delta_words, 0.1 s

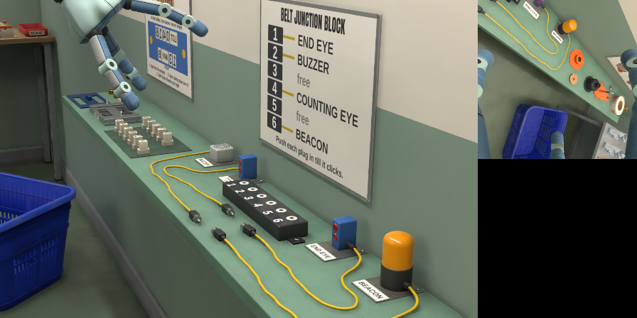R -114 170 956, 69 73 2, 41 -37 -83, 142, tips 0 -82 147, 71 41 147, -71 41 147. Base. Camera 509, 0 30 95, 100 0 0

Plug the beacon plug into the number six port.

R right 0 B509529497
